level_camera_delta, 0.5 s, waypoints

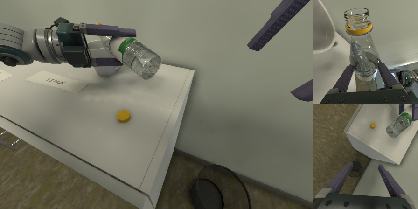R 144 63 129, -26 96 11, -3 -13 99, 80. L -65 118 302, 95 13 27, 17 -97 -15, 62. Camera 231, 0 73 68, 100 0 0

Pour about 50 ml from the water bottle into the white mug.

R500500500 L500489500489500486492
